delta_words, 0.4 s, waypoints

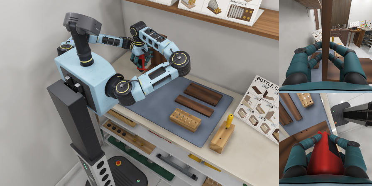R -59 855 1092, -2 100 0, -85 -2 -53, 16, tips 21 -15 128, 19 17 129, -19 17 129, -19 -17 129. L 13 938 1304, 82 2 -58, -58 6 -82, 9, tips 18 13 130, 19 -12 130, -19 -13 130, -19 12 130. Base. Camera 1291, -6 71 71, 100 8 0

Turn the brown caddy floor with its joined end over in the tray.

R left 1 down 111 close 16t497528484i500456465m500456466r500543466 L down 111 tipnear 1 close 9t500469481i500545457m500546456r500457465 B500500500
